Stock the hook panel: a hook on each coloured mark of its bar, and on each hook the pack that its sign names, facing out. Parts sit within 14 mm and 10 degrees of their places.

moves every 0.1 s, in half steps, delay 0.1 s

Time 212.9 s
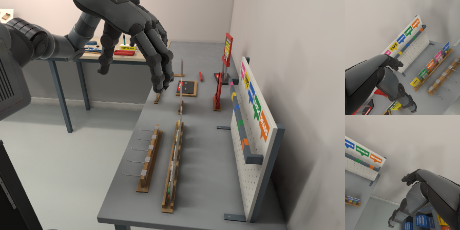C532 R484537347500600500594500465096t517487622i529606624m506607625r482607621e413523287 L478561471500600500406500535096t517513622i529394623m506393625r482393621e394574503

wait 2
Lr501511502
Lr504542495
Lr505563468
Lr503550450
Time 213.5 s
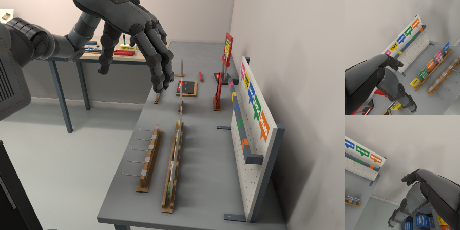C532 R484537347500600500594500465096t517487622i529606624m506607625r482607621e413523287 L478561471500600500406500535096t517513622i529394623m506393625r485424620e394574503

Lr501522458
hold
Lr500501493
Lt504500500i500501500m500501500r500501496
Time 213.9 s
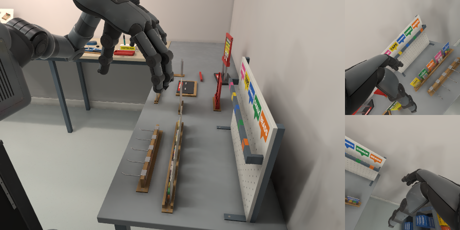C532 R484537347500600500594500465096t517487622i529606624m506607625r482607621e413523287 L478561471500600500406500535096t517513622i529394623m506393625r487461571e394574503

Lt510493502i500499500m500512502r500505499
Lt508486503i500504501m500512501r500505499
Lt503473505i499506502m500511501r500504499
Lt500470504m500512500
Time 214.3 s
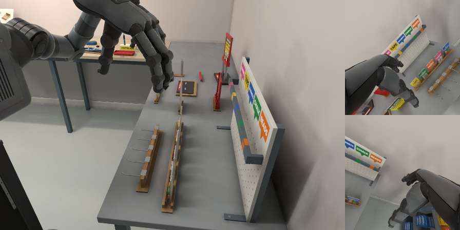C532 R484537347500600500594500465096t517487622i529606624m506607625r482607621e413523287 L478561471500600500406500535087t525504624i529396624m506404626r487466569e394574503

Lt499479503i500504501m500512500r500501499
Lt500485500i500501500m500512499
Lt501487498m500512498
Lt501489498i500501500m500511498
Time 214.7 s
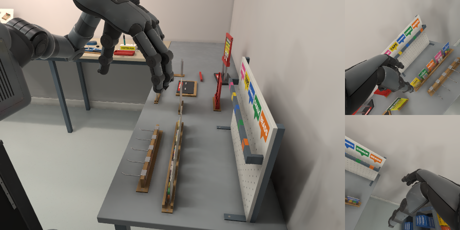C532 R484537347500600500594500465096t517487622i529606624m506607625r482607621e413523287 L478561471500600500406500535049t525476627i528401625m506419625r488467568e394574503

Lt501490498i500502500m500511497
Lt501491497i500503500m500511496
Lt501492497i500503500m500511496
Lt501493497i500504500m500510495
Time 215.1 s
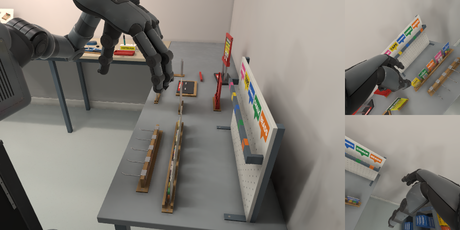C532 R484537347500600500594500465096t517487622i529606624m506607625r482607621e413523287 L478561471500600500406500535027t526462624i528404625m506434621r488467568e394574503

Lt501495498i500504500m500510495
Li500504500m500509495 B495500498
Lt500498499i500504500m500509494 B482500493
Li500504500m500509494 B468500487
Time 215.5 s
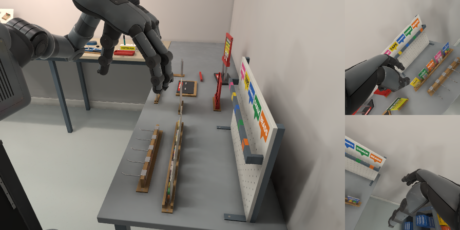C532 R483538347500600500594500465096t517487622i529606623m506607625r482607621e413523287 L477562471500600500406500535012t527456622i528409625m506446615r488467568e393574503

Li500504500m500508494 B462501485
Lm500508493 B467500487
Li500503499m500507493 B481500494
Lm500507492
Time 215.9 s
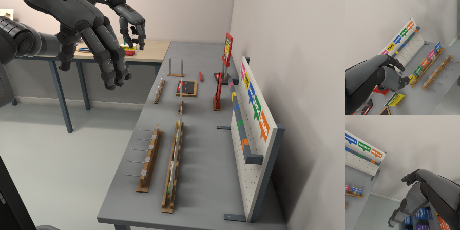C532 R464536348501600500592499462096t517487622i529606623m506607625r482607621e395523290 L463560473501600500408501539003t527455621i527414625m506457606r488467568e384574507

Lm500506492
Lm500506492
Lm500505492
Lm500505492
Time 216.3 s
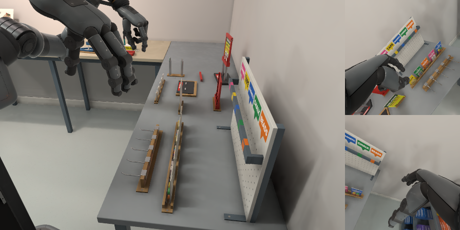C532 R469538347499600500592501461096t517487622i529606623m506607625r482607621e394523291 L468562471500600500408499539000t527455621i527415624m506465596r488467568e383574507

Lm500503493
Lm500501494
Lm500500496
Lm500500496
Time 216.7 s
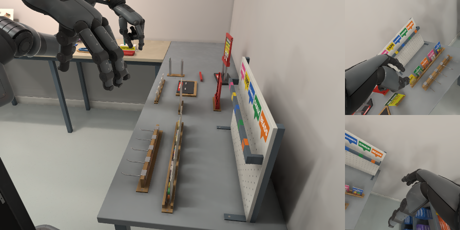C532 R466537348500600500592500462096t517487622i529606623m506607625r482607621e394523291 L465561472501600500408500539000t527455621i527415624m506468587r488467568e383574507

Lm500499496
L496502501
L507516504498494499500m500499497
L526540509496486499500m500499497
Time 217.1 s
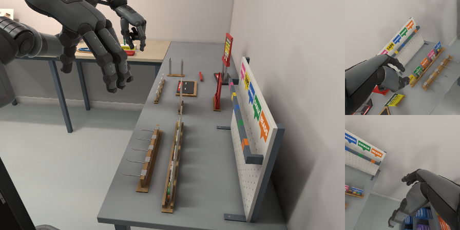C532 R467537348500600500592500462096t517487622i529606623m506607625r482607621e394523291 L466562472500600500408500538000t527455621i527415624m506468582r488467568e383574507

L541566512495480497500m500499497
L550590514496478495500m500499497
L548610513496476495500m500498497
L538624509498476492500m500499498
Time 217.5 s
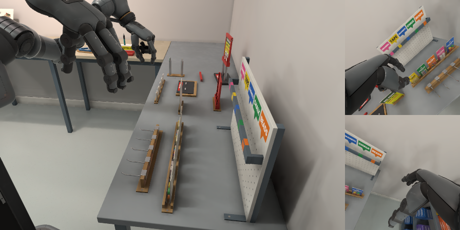C532 R467537348500600500592500462096t517487622i529606623m506607625r482607621e394523291 L476578475503600497403503524000t527455621i527415624m506466578r488467568e379578506

L527632500501478489500
L515632489503484489500
L505622475502490487500
L496606466500496487500e456532472
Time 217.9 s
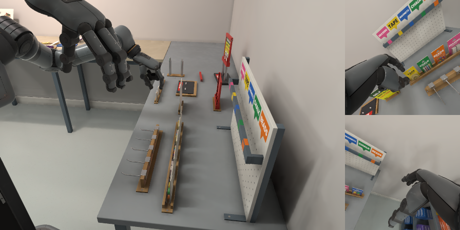C532 R467537348500600500592500462096t517487622i529606623m506607625r482607621e394523291 L481607474509600498401510510000t527455621i527415624m506465577r488467568e370587501

L488584462501500489500e462520478
L487562464501502491500e469516482
L490540474500502494500e479512486
L494518487
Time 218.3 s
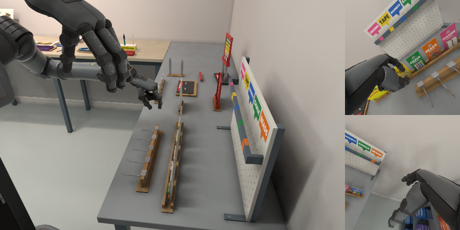C532 R467537348500600500592500462096t517487622i529606623m506607625r482607621e394523291 L479624466517599499402517511000t527455621i527415624m506465577r488467568e362593495

R500500500
L500500500
L500500500
hold
L500508500
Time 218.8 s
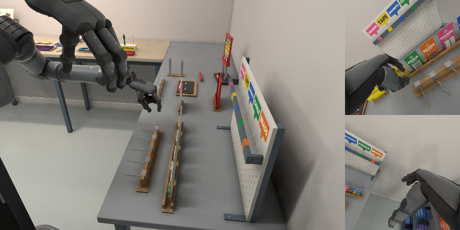C532 R467537348500600500592500462096t517487622i529606623m506607625r482607621e394523291 L479625465517598498402517511000t527455621i527415624m506465577r488467568e361593494

L502520499
L506538498
L508556500
L508566500
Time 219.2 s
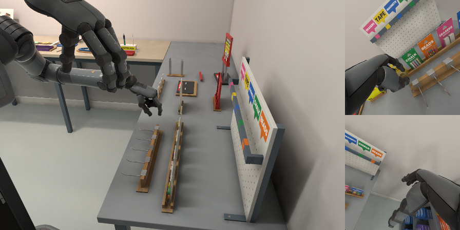C532 R467537348500600500592500462096t517487622i529606623m506607625r482607621e394523291 L480631465517599498402517511000t527455621i527415624m506465577r488467568e361595493

L508568500498500501500
L506560498
L502546499
L500528500
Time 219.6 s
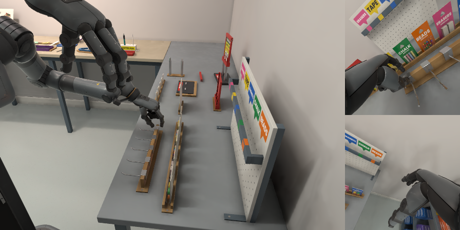C532 R467537348500600500592500462096t517487622i529606623m506607625r482607621e394523291 L481645464517599498402517511000t527455621i527415624m506465577r488467568e362599489

L500512500
hold
hold
Lt501496499i500505500
Li500504501
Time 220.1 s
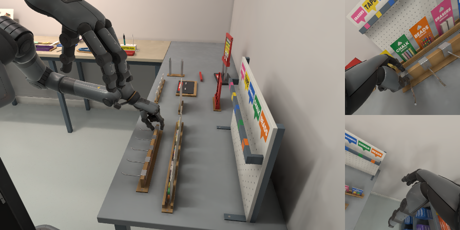C532 R467537348500600500592500462096t517487622i529606623m506607625r482607621e394523291 L481648465517599498402517511000t527455621i527416624m506465577r488467568e362600488

Li500504501
Lt500498499i500504500
Li499505500
Lt499500499i500505500
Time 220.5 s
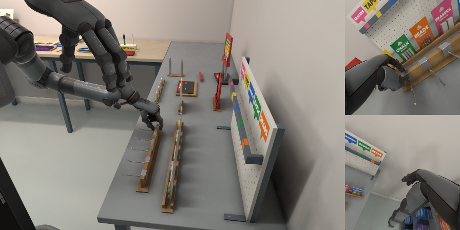C532 R467537348500600500592500462096t517487622i529606623m506607625r482607621e394523291 L481648465517599498402517511000t528452620i526421625m506465577r488467568e362600488

Li500505500
hold
Lt501496498i500504499
Lt501494498
Lt502492497
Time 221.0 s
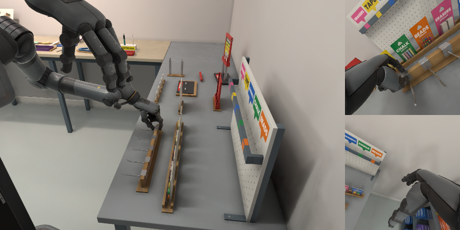C532 R467537348500600500592500462096t517487622i529606623m506607625r482607621e394523291 L481648465517599498402517511000t527453620i526423625m506465577r488467568e362600488

hold
L499496498
L499484498
L500468500
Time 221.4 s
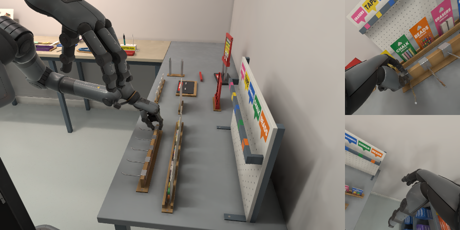C532 R467537348500600500592500462096t517487622i529606623m506607625r482607621e394523291 L481647464517599498402517511000t528451620i526422625m506465577r488467568e362600488

L502446499
L506426500500502500500
L513408500
L521400500
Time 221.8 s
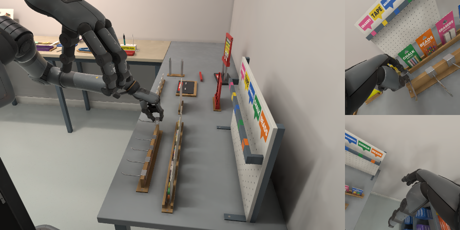C532 R467537348500600500592500462096t517487622i529606623m506607625r482607621e394523291 L482634465517599498402517512000t528451619i526422625m506465577r488467568e363597491

L534400502
L545404503
L562416504
L577428506
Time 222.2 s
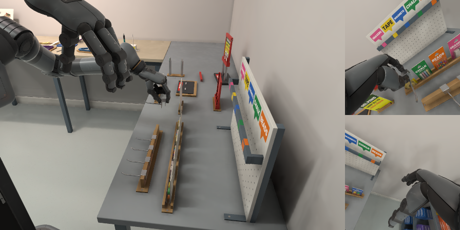C532 R467537348500600500592500462096t517487622i529606623m506607625r482607621e394523291 L490612465517599498402517512000t529451619i526422625m506465577r488467568e374592498

L588438509
L593446509
L595452509
L595452509
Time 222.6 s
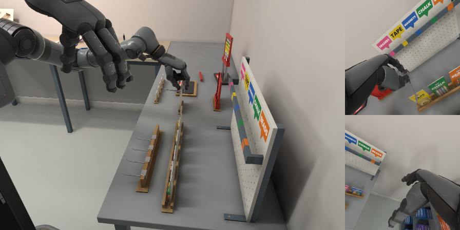C532 R467537348500600500592500462096t517487622i529606623m506607625r482607621e394523291 L510599467516599498402517511000t529451619i526422625m506465577r488467568e395586499

L596452506500502500500
L596454506
L597462504499500498500
L596474500
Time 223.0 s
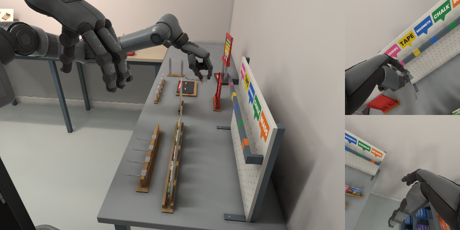C532 R467537348500600500592500462096t517487622i529606623m506607625r482607621e394523291 L531589469516599497402516512000t529451619i526422625m506465577r488467568e415576495

L593486497
L586496493
L564504491
L541506492
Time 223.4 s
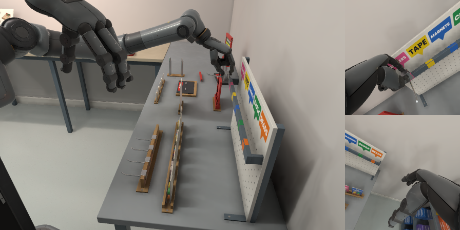C532 R467537348500600500592500462096t517487622i529606623m506607625r482607621e394523291 L551585469516599497402516512000t529451619i526422625m506465577r488467568e433569484

L519506494
L506502498
hold
hold
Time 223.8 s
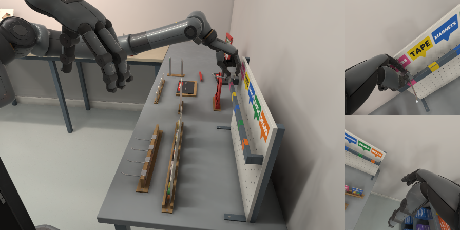C532 R467537348500600500592500462096t517487622i529606623m506607625r482607621e394523291 L555586468516599498402516512000t529451619i526422625m506465577r488467568e437567479

hold
hold
L501506502499504498500
L502510508498506494500
L505514511498508492500
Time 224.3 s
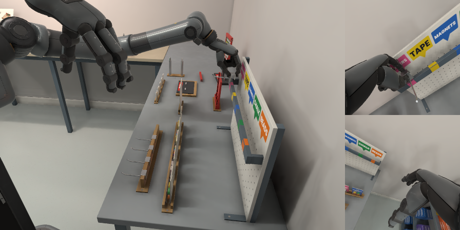C532 R467537348500600500592500462096t517487622i529606623m506607625r482607621e394523291 L555587469517599497402517513000t529451619i526422625m506465577r488467568e437568480

L505518511498508494500
L504522507499504496500
L502524501499502498500
L502524499
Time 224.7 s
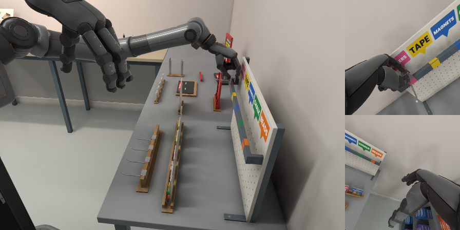C532 R467537348500600500592500462096t517487622i529606623m506607625r482607621e394523291 L556591471521598495404521517000t529451619i526422625m506465577r488467568e436570480

L500524500
L500524500
L500522500t498501501
L502512499t497502501
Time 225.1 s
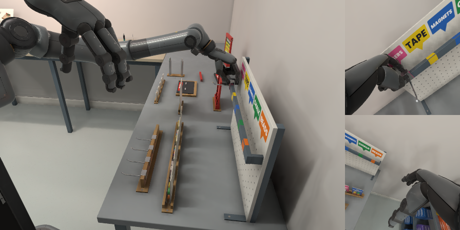C532 R467537348500600500592500462096t517487622i529606623m506607625r482607621e394523291 L556596471521598495404522518000t529451619i526422625m506465577r488467568e435572479

Lt496502501
Lt497500500
L498502501t499498499
Lt501496498
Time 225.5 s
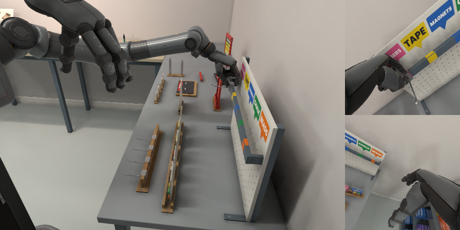C532 R467537348500600500592500462096t517487622i529606623m506607625r482607621e394523291 L556597470521598495404522518000t526453621i526423625m506465577r488467568e435572479

Lt502503501i501494500
Lt503505502
Lt503507503i501494500
Lt502508503i500495500
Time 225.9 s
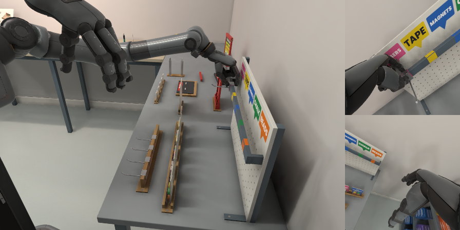C532 R467537348500600500592500462096t517487622i529606623m506607625r482607621e394523291 L556597471521598495404522518000t528454621i527419625m506465577r488467568e435572479

Li500498500
Lt498506502
Lt496504501
Lt495503500
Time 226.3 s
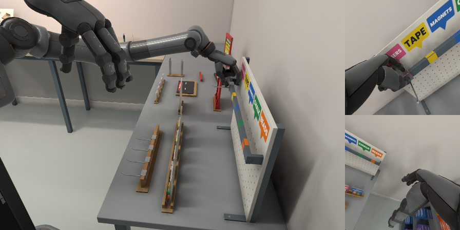C532 R467537348500600500592500462096t517487622i529606623m506607625r482607621e394523291 L556597471521598495404522518000t529456622i527415625m506465577r488467568e435572479

Lt495503500
Lt496501500
Lt499497499
Lt501495498
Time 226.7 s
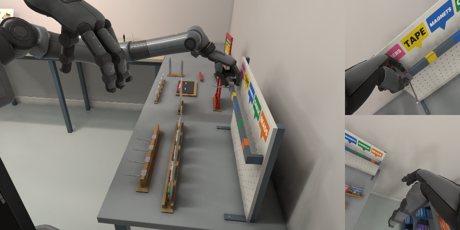C532 R467537348500600500592500462096t517487622i529606623m506607625r482607621e394523291 L556597470521598495404522518000t524456621i527415625m506465577r488467568e435572479

Lt505493498
Lt505493498
Lt505495499
L501498498t504499500
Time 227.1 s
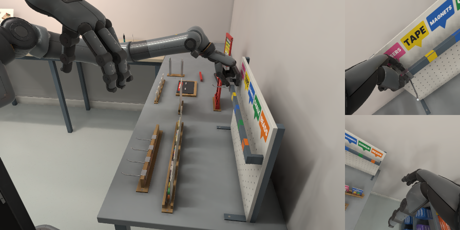C532 R467537348500600500592500462096t517487622i529606623m506607625r482607621e394523291 L556598471521598495404522518000t528450620i527415625m506465577r488467568e435572479

Lt502503501
Lt498506502
Lt495505501
Lt495505501
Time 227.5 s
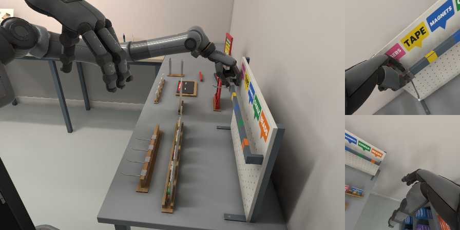C532 R467537348500600500592500462096t517487622i529606623m506607625r482607621e394523291 L556597470521598495404522518000t530453621i527415625m506465577r488467568e435572479

Lt495505501
L498492501t499500500
L498478499t501498500
L489468499
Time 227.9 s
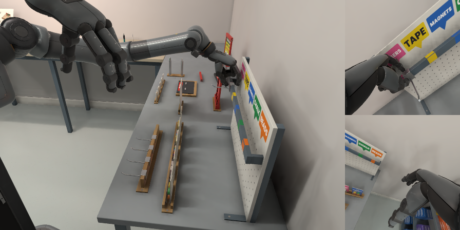C532 R467537348500600500592500462096t517487622i529606623m506607625r482607621e394523291 L556596470521598495404522518001t525457622i527415625m506465577r488467568e435572479

L472468496501498502500
L450476494501496504500t501499500
L429482494501496504500
L414490491501494504500
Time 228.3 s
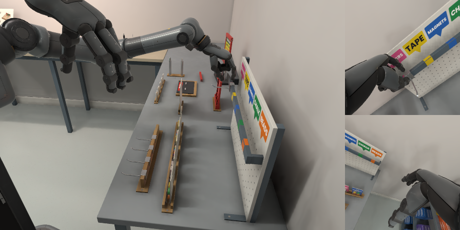C532 R467537347500600500592500462096t517487622i529606623m506607625r482607621e394523291 L548591469520598496403520516000t527455622i527415625m506465577r488467568e431572484

L404496485501494504500e427510556
L400508480501494504500
L401520476501496504500
L406534472
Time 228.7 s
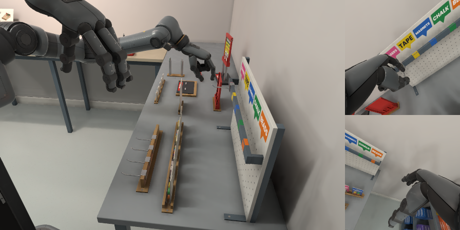C532 R467537348500600500592500462096t517487622i529606623m506607625r482607621e394523291 L527591466519598498402519512000t527455622i527415625m506465577r488467568e415575496

L413544468
L415552467
L415552467
L415552467
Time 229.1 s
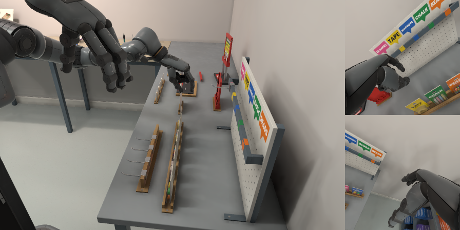C532 R467537348500600500592500462096t517487622i529606623m506607625r482607621e394523291 L508601459518598498402518512000t527455622i527415625m506465577r488467568e399583500

L415552467501500502500
L419556468
L427562472
L439568479
